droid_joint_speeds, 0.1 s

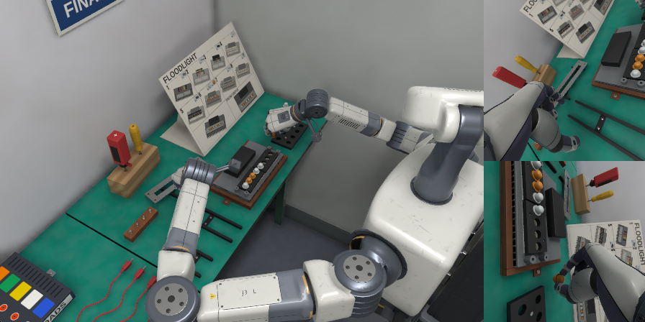R joints 36 43 -31 108 44 -68 -27, 611 -240 80, 41 -29 -87, 58 81 0, 5, tips 15 32 124, 16 60 125, 7 44 70, -10 41 62, -22 40 56. L joints 86 52 -85 108 67 -61 36, 579 167 142, 0 0 -100, -91 42 0, 44, tips 15 -6 124, 15 -87 125, 6 -43 75, -10 -40 66, -21 -39 59. Torso joints 619. Base. Camera -15 653 1068, 45 -52 -72, -75 -66 0

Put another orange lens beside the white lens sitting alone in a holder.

[0.05, -0.36, -0.27, 0.35, -0.60, -0.43, 0.58, 0.99, 0.000, 0.000, 0.000, 0.000, 0.000, 0.000, 0.000, 0.000, 0.000, 0.000, 0.000, 0.000, 0.000, 0.000, 0.000, 0.00, 0.00, 0.00, 0.00, 0.00, 0.00, 0.00, 0.54, 0.000, 0.000, 0.000, 0.000, 0.000, 0.000, 0.000, 0.000, 0.000, 0.000, 0.000, 0.000, 0.000, 0.000, 0.000, 0.000, 0.000, 0.000, 0.00]
